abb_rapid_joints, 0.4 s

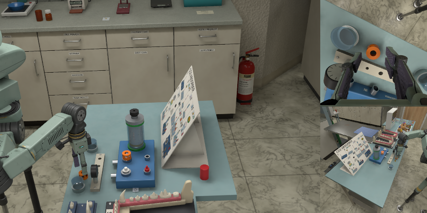R joints 55 97 -70 140 -70 97 -147, 504 84 55, 0 0 -100, -82 57 0, 53. Torso joints 611. Base. Camera 1444 -910 1090, -43 75 -50, 87 49 -3
MoveAbsJ [54.5,96.6,-70.1,140.2,-70.2,97.2,-147.0], vmax, fine, tool0;
g_MoveTo 52.9;
Set_torso [611.3];
Set_base [0.0,0.0,0.0];

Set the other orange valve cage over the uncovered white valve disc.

MoveAbsJ [55.0,94.7,-74.5,141.7,-74.8,95.6,-146.9], vmax, fine, tool0;
